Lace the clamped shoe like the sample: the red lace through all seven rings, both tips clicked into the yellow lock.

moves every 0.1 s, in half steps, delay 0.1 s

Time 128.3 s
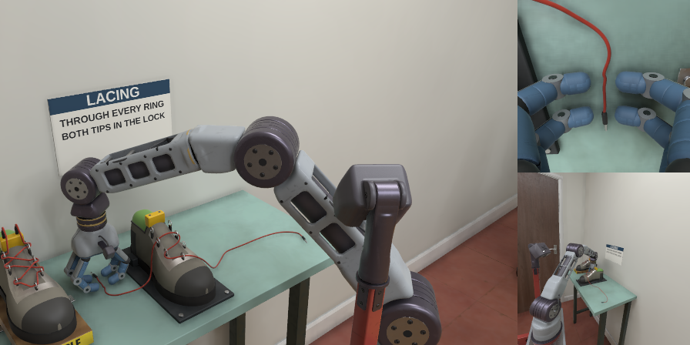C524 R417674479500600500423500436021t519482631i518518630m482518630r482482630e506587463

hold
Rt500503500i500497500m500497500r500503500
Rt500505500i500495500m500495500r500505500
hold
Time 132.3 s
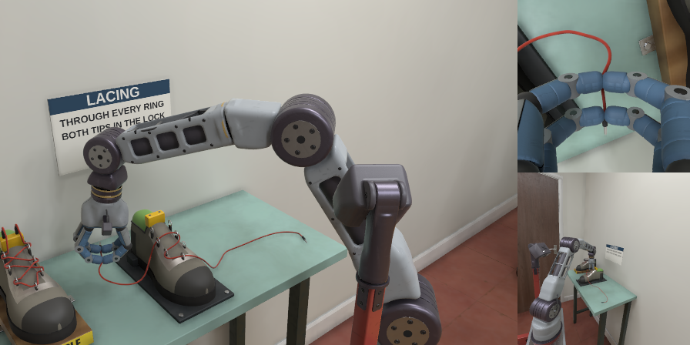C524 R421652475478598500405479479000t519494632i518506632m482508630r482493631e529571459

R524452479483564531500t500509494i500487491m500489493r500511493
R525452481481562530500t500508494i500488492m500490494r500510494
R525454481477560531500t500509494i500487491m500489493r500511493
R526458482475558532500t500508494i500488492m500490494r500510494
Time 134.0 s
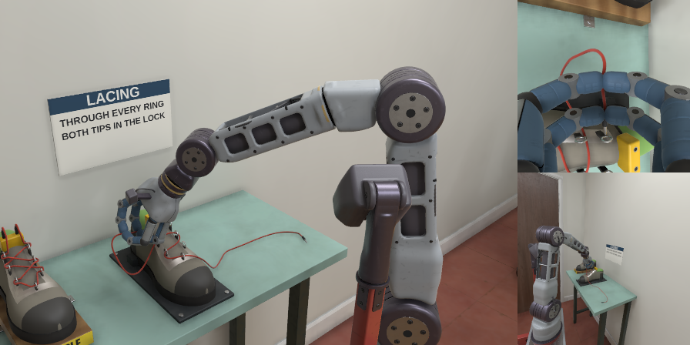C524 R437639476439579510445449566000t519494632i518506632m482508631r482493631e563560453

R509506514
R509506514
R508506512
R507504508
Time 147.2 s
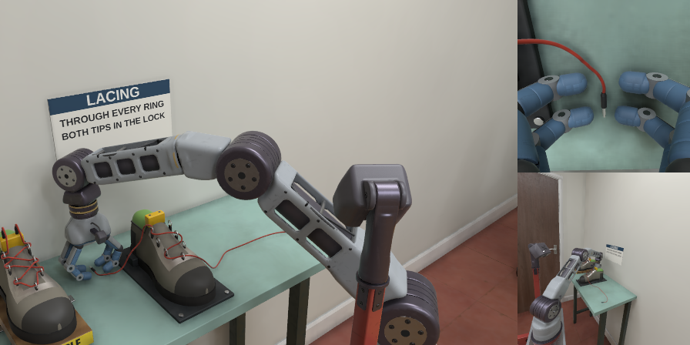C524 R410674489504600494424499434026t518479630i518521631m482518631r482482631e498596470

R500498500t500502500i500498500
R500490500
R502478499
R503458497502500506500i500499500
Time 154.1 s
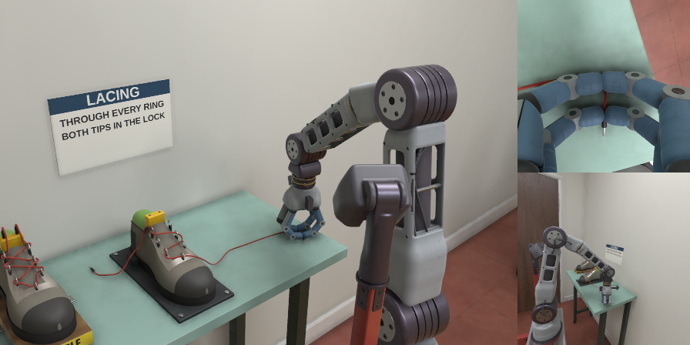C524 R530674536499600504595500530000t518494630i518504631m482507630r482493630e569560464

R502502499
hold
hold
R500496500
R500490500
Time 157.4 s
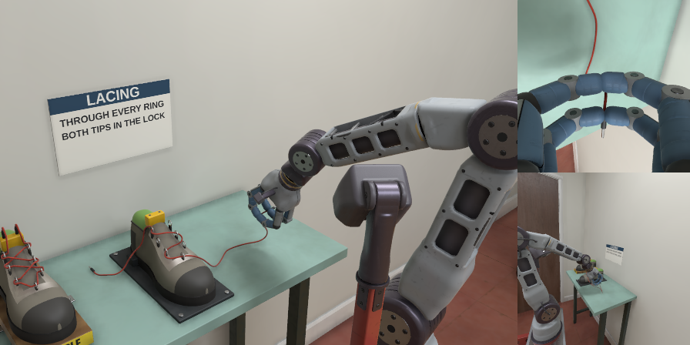C524 R504647514463582543432444547000t518494630i518503631m482507630r482493630e598562435

R482492485528446458500
R482492485527444456500
R483494487525444457500
R483494487523446458500
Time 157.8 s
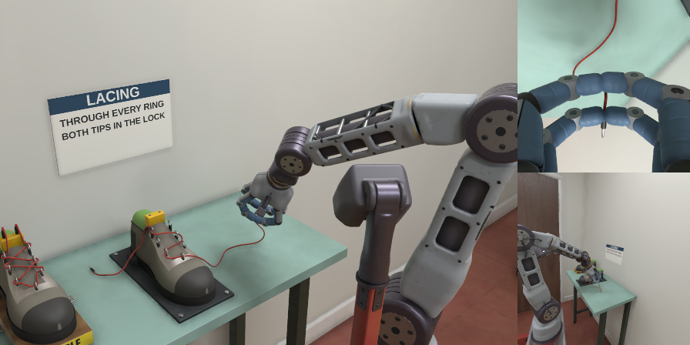C524 R501646511470583546407464505000t518494630i518503631m482507630r482493630e597561440

R482492485523446456500
R482492485520444455500
R481492488520444455500
R483494487518444455500
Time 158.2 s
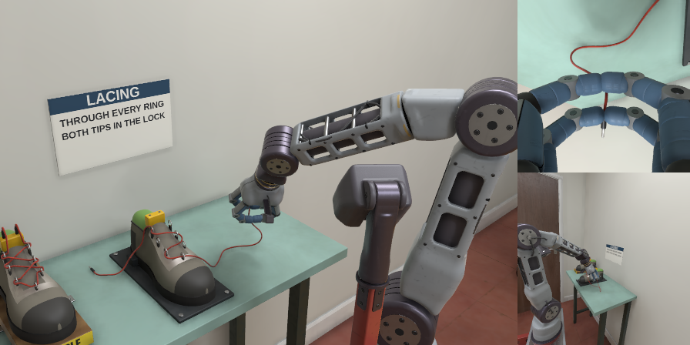C524 R497644508478584549407496465000t518494630i518503631m482507630r482493630e593560444

R482494485516446454500
R482494485515446452500
R480494486515444452500
R483494487513444453500
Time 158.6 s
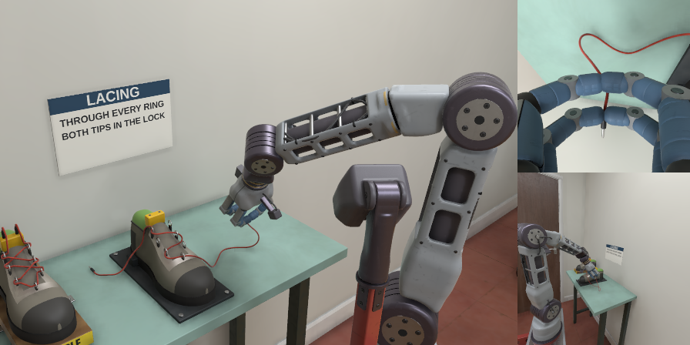C524 R494643506486584552431529434000t518494630i518503631m482507630r482493630e587560447

R483492487511444452500
R482492485509444452500
R482494485508444451500
R482494485506444451500
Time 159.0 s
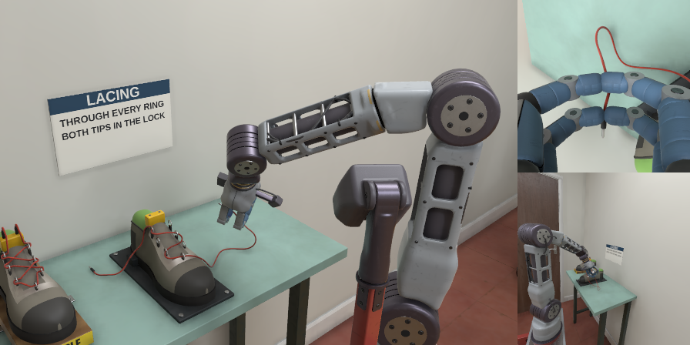C524 R491642503493584554475551417000t518494630i518503631m482507630r482493630e581559449

R481494488505446449500
R480494486504446450500
R478498485504446450500
R474502480504448452500
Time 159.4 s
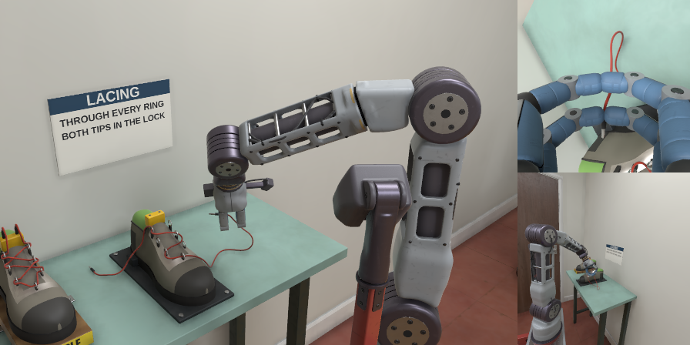C524 R487640500502583555527553419000t518494630i518503631m482507630r482493630e573559451

R466506476504452456500
R461516474501464468500
R459520474502476480500
R464522477500488489500
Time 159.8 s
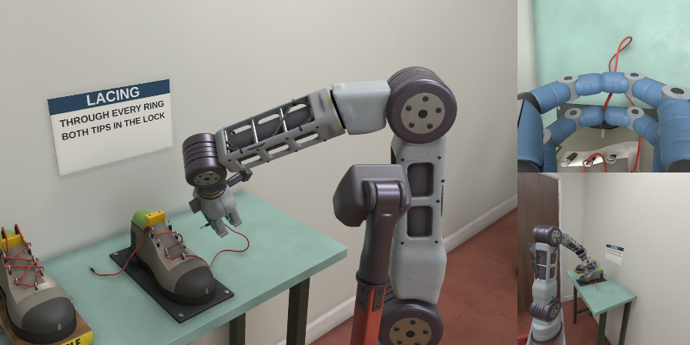C524 R480642495507581558562542434000t518494630i518503631m482507630r482493630e563560451

R472518480
R484512491500500500500
hold
hold
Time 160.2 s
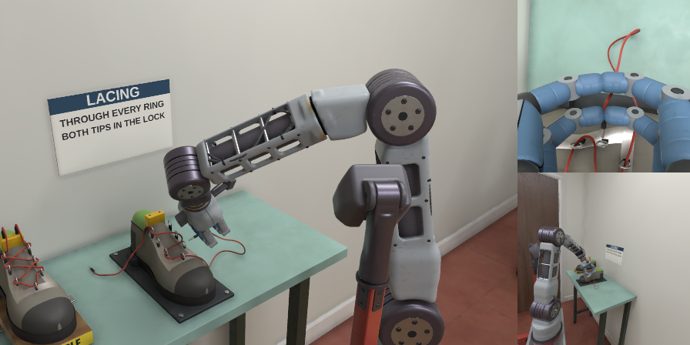C524 R475645492508580559566540436000t518494630i518503631m482507630r482493630e558561451

R500500500
R499502498
R494504496502502499500
R488506491502504499500
R484508491
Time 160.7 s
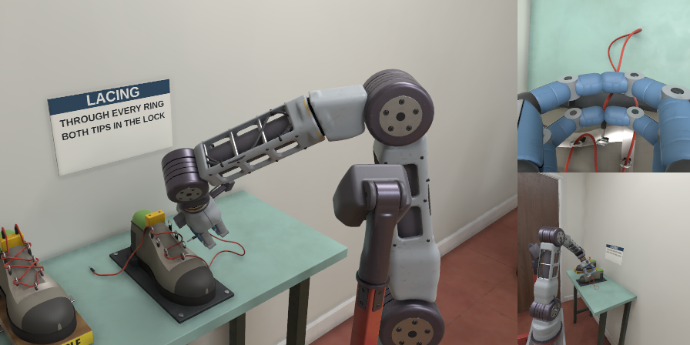C524 R474646491509580559565541436000t518494630i518503631m482507630r482493630e556561451

R486508490
R487508492
R489506493
R490504495
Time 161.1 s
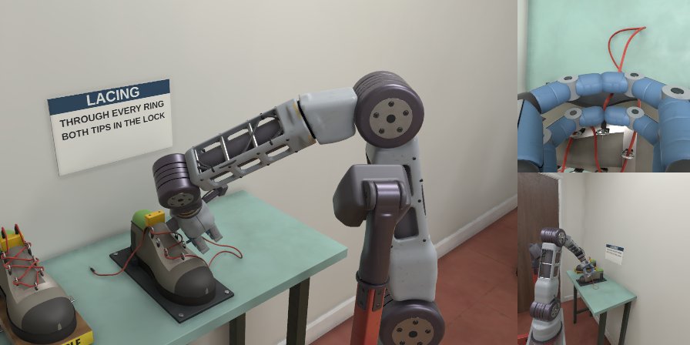C524 R471648490509580559565541435000t518494630i518503631m482507630r482493630e553562451

hold
R497498499
R499496498499498503500
R501496497495496504500
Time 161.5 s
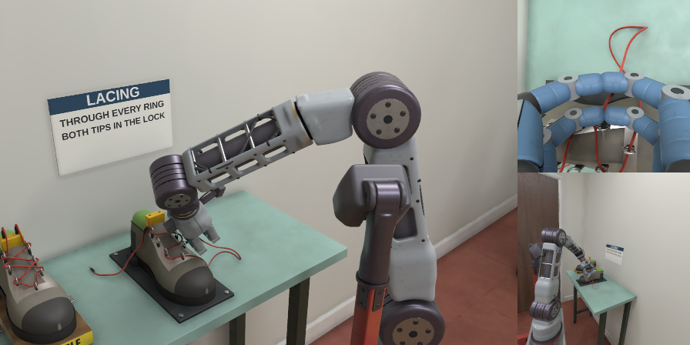C524 R470648489508580559565541436000t518494630i518503631m482507630r482493630e553562451

R501496497494496506500
R500500500488492515500r500521484
R498504501482486521500
R497508503476482528500m500479484
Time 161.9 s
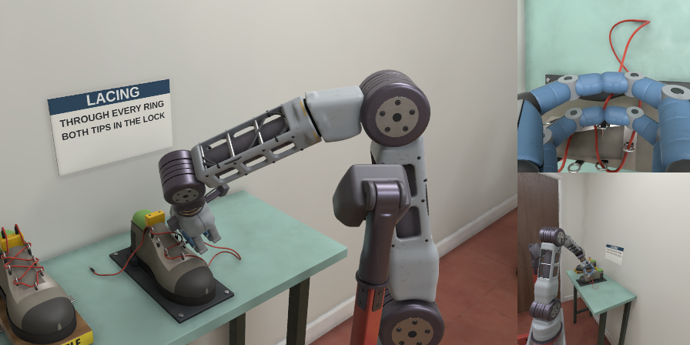C524 R470648489498585553565542436000t518494630i518503631m482507631r482493631e559560451

R494512502473480531500
R496512501471480532500
R496510499474482528500
R496508499479484524500
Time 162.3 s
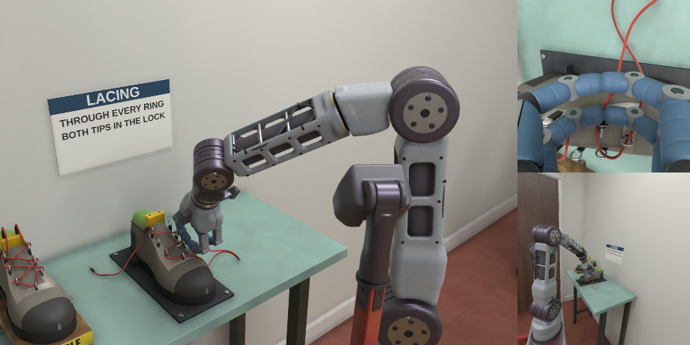C524 R468651489474590535564543437000t518494630i518503631m482507630r482493631e571559452

R496506499484488521500
R498504501491492512500
hold
hold
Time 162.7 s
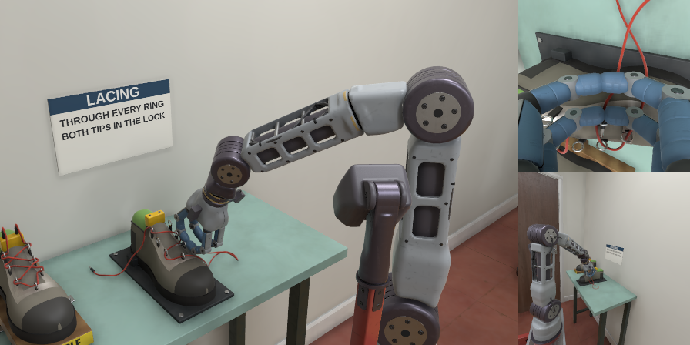C524 R467652489464589527564545437000t518494630i518503631m482507630r482493631e575559451

hold
Rt501512492i500480485m500482486r500519486
Rt500504496i500492493m500491493r500509493
Rt500495500i500506499m500503499r500497499
Rt500491501i500511500m500508500r500492500
Rm500509501r500491501
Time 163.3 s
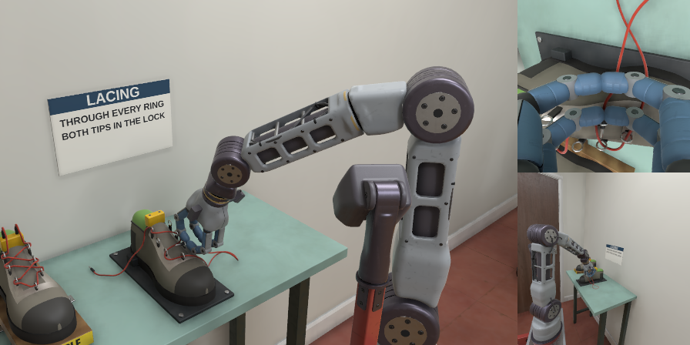C524 R467652489464589527564545437000t518491629i518506630m482508629r482492630e575559451

Rt500496501i500507501r500492501
Rm500502500r500494500
Rr500496500
hold
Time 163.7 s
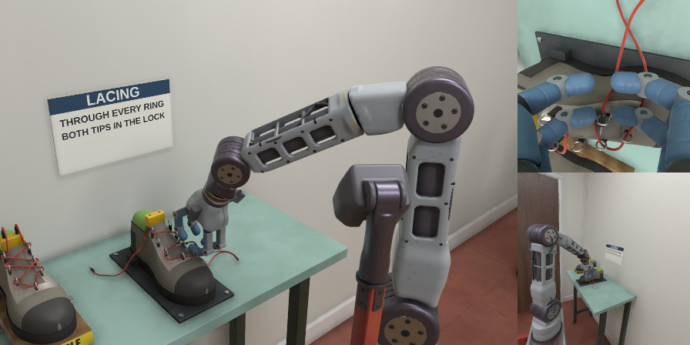C524 R467652489464589527564545437014t518485631i518515631m482515631r482483630e575559451

Rr500499501
R501496497r500500501
R502486495r500501501
R500482489502502493500r500502500
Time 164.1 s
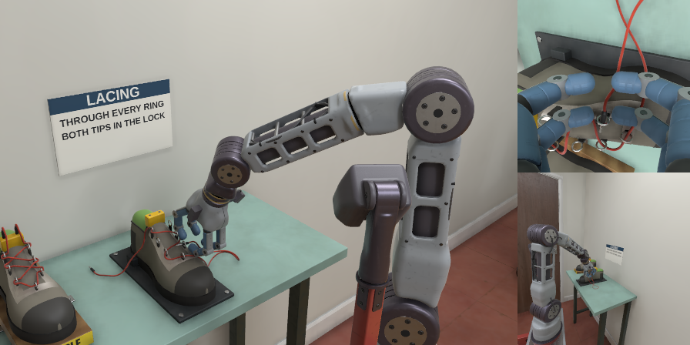C524 R468651489464589527564545437014t518485631i518515631m482515630r482482631e575559451

R491482482504504482500
R484488480504506475500r500502499
R483490483504506475500
R490494489502504482500
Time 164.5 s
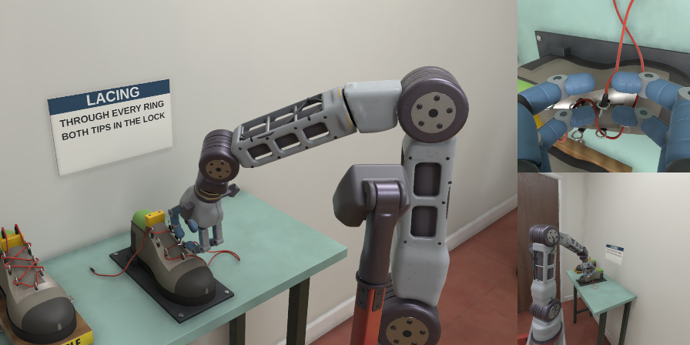C524 R466648485476592530567538436014t518485631i518515631m482515630r482484631e568559452

Rr500501500
hold
hold
R498502501504508492500
